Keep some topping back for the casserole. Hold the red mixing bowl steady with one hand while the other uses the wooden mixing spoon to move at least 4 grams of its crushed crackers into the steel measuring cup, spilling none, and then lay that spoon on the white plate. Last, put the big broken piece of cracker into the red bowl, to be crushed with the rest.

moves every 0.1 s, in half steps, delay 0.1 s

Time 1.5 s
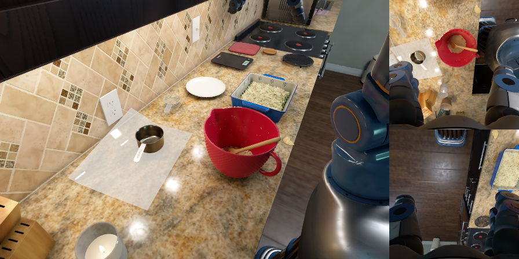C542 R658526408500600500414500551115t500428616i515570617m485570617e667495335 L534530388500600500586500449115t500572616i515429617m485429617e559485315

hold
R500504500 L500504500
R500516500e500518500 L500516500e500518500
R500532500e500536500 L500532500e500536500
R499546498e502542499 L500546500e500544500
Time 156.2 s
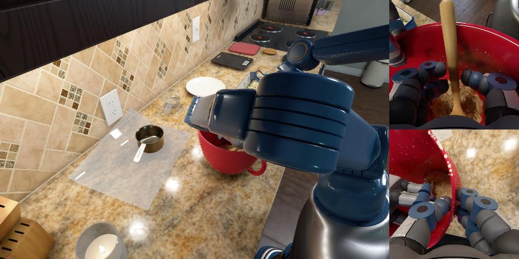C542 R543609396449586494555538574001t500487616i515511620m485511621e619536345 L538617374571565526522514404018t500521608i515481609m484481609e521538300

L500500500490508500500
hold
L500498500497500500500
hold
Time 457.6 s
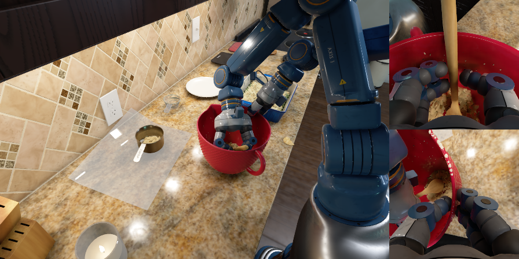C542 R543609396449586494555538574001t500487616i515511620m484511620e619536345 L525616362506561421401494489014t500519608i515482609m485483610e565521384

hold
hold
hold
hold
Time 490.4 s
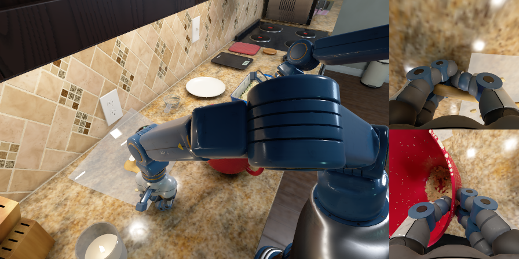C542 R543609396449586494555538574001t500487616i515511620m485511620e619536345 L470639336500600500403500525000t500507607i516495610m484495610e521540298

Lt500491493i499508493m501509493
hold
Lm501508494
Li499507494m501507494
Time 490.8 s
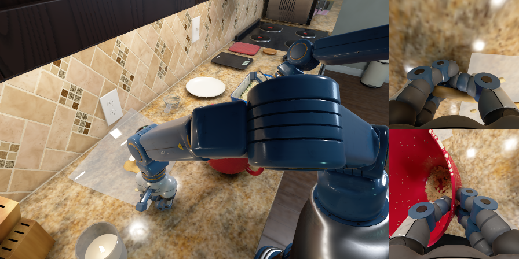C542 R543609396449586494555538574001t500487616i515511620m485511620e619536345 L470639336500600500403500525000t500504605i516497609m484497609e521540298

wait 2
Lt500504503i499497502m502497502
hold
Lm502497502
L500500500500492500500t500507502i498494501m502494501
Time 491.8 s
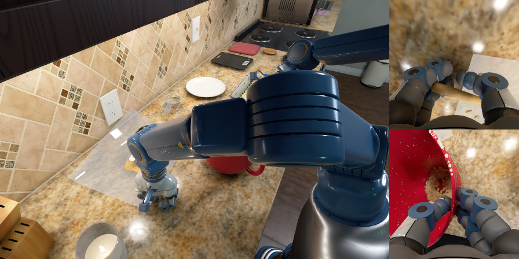C542 R543609396449586494555538574001t500487616i515511620m485511620e619536345 L470639337500600500401500514008t500517609i515487611m485486610e521540299

Ri500496498m501498499 L501498504500464500500t500507499i500492499m500493499
L501498504500462500500
L501500502500462500500
L501500504500462500500
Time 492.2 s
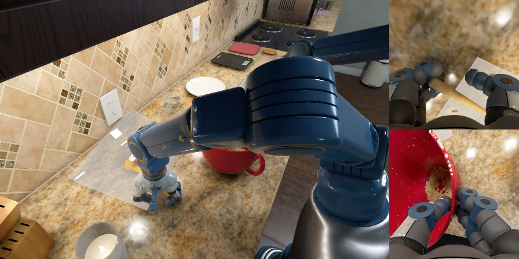C542 R543609396449586494555538574001t500487616i515511620m485511620e619536345 L470639337500600500401500485030t500528608i516475609m485475609e521538302

L501500504500462500500m500499500
L502500503500462500500
L500498503500464500500
L500500503500466500500
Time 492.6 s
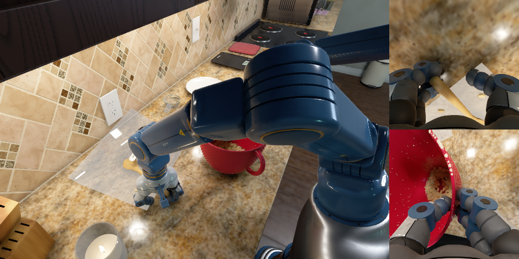C542 R543609396449586494555538574001t500487616i515511620m485511620e619536345 L471639338500600500410500457032t500528608i516474609m485474609e521536306

L501500504500466500500
L502500503500472500500
L501498502500482500500
L500498500500492500500
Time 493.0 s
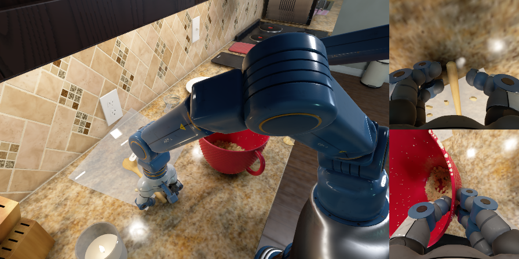C542 R543609396449586494555538574001t500487616i515511620m485511620e619536345 L471639339500600500423500436032t500528608i515474609m485474609e521534308

L500500500
hold
hold
L498502501t500498500i500502500m500502500
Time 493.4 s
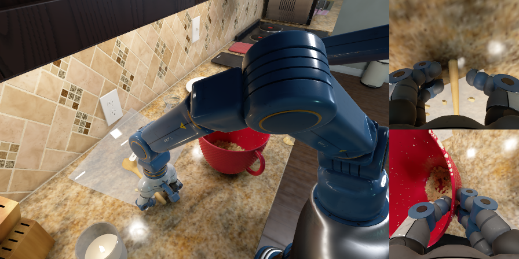C542 R543609396449586494555538574001t500487616i515511620m485511620e619536345 L471639339500600500425500433032t500528608i515474609m485474609e521534309

L498504504t500499500i500501500m500501500
L496506505t500496498i500503499m500503499
L498506504t500498500i500501500m500501500
Lt500497499i500503499m500502499
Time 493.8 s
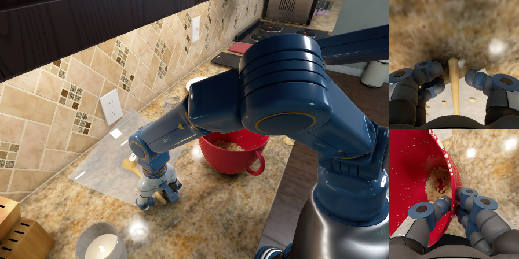C542 R543609396449586494555538574001t500487616i515511620m485511620e619536345 L470640340500600500425500433028t500526607i515475609m485475609e520535309

L500500500t500499501i500502501m500501501
Lt500499500i500501500m500501500
Lt500496498i500503498m500503499
Lt500499500i500501500m500501500
L500500500t500498499i500502499m500502499
Lt500501502i500499501m500500501
L500502500
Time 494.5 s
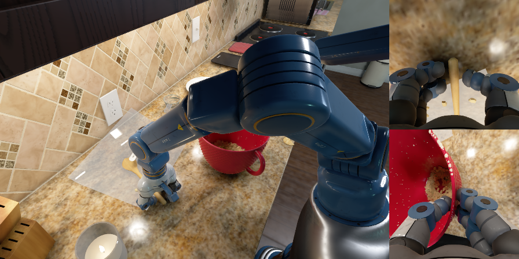C542 R543609396449586494555538574001t500487616i515511620m485511620e619536345 L470641340500600500425500433022t500523607i515478608m485478608e520535309

hold
Lt500501500
Lt500501500
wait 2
Lt500495500i500505500m500505500
hold
Lm500505500
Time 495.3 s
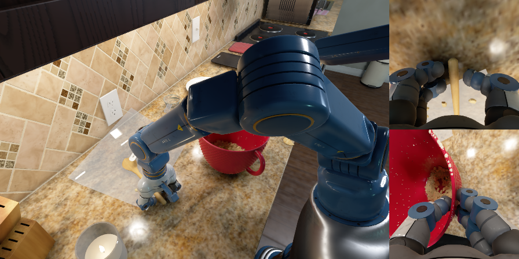C542 R543609396449586494555538574001t500487616i515511620m485511620e619536345 L470641340500600500425500433023t500523608i515478609m485478610e519535309

Lt500495500i500505500m500505500
Lt500499499i500501499m500501499
Lt500497499i500502499m500503499
Lt500496498i500504498m500504498
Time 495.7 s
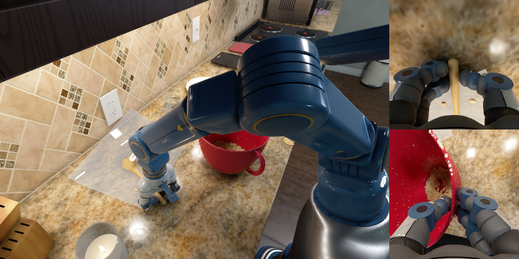C542 R543609396449586494555538574001t500487616i515511620m485511620e619536345 L470641340500600500425500433012t500518607i515483609m485483609e519535309

Lt500496498
Lt500501501i500499501m500499501
Lt500501501i500499501m500500501
Lt500499500i499500500m500501500
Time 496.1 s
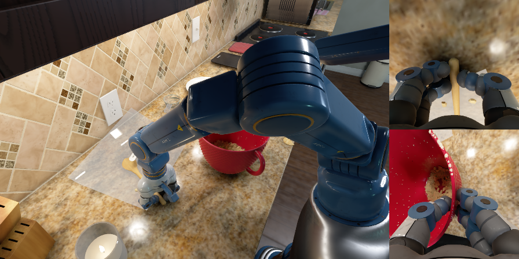C542 R543609396449586494555538574001t500487616i515511620m485511620e619536345 L470641340500600500425500433008t500516606i515485608m485485609e519535309

Li500501499
hold
Ri499496498m499498499 Li500501500
hold
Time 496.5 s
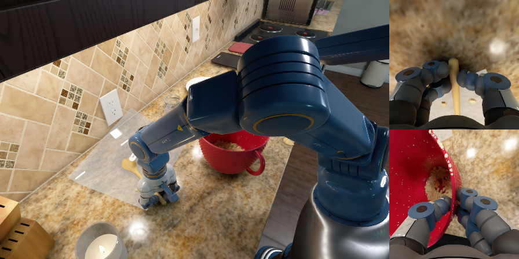C542 R543609396449586494555538574001t500487616i515511620m485511620e619536345 L470641340500600500425500433007t500515606i515485608m485486609e519535309

Lm500502499
hold
hold
L505500496m500501500
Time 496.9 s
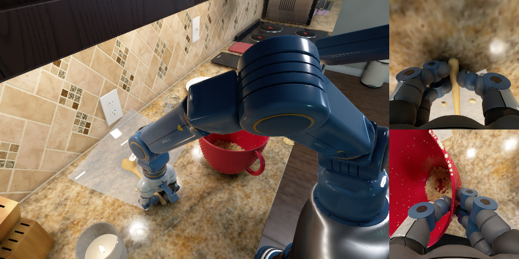C542 R543609396449586494555538574001t500487616i515511620m484511620e619536345 L470641340500600500425500434007t500515606i515485608m485486609e519535309

L511498489
L516498482
L518498481
L516498482t500500501
